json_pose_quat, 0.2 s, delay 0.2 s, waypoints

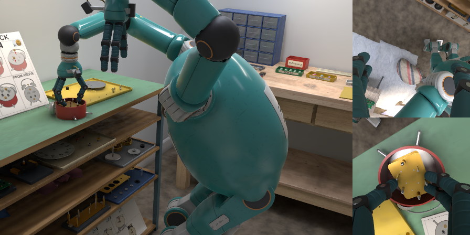R 519 -51 61, 0 -1 -100, 73 69 0, 42, tips 0 -31 146, 12 29 147, -12 29 147. L 249 362 327, 0 0 -100, 0 -100 0, 126, tips 0 75 145, 12 -74 147, -12 -74 147. Base. Camera 14 1334 559, 8 -93 -36, -99 -11 6
{"right": {"position": [0.519, -0.051, 0.061], "rotation": [0.003, 0.395, 0.919, -0.002], "gripper": 0.042, "thumb": [0.000, -0.031, 0.146], "index": [0.012, 0.029, 0.147], "middle": [-0.012, 0.029, 0.147]}, "left": {"position": [0.249, 0.362, 0.327], "rotation": [0.000, 1.000, 0.000, 0.000], "gripper": 0.126, "thumb": [0.000, 0.075, 0.145], "index": [0.012, -0.074, 0.147], "middle": [-0.012, -0.074, 0.147]}, "base": [0.000, 0.000, 0.000]}

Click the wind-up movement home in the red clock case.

{"right": {"position": [0.519, -0.051, 0.079], "rotation": [0.006, 0.369, 0.929, 0.003], "gripper": 0.059, "thumb": [0.000, -0.039, 0.145], "index": [0.012, 0.038, 0.146], "middle": [-0.012, 0.038, 0.147]}, "left": {"position": [0.248, 0.362, 0.328]}, "base": [0.000, 0.000, -0.001]}
